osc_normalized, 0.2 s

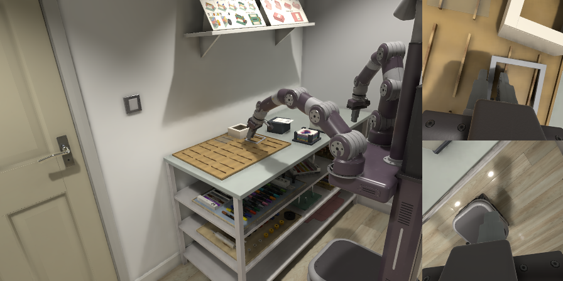R 270 -373 914, 9 -5 -99, -48 -88 -1, 0. L 687 49 847, 47 -1 -88, 7 -100 5, 18. Base. Camera -349 1191 1445, 72 -58 -37, -65 -75 -8

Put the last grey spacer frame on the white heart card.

[0.000, 0.000, 0.000, 0.000, 0.000, 0.000, 1.00, -0.012, 0.006, -0.062, -0.029, -0.021, 0.006, 0.62, 0.000, 0.000, 0.000]
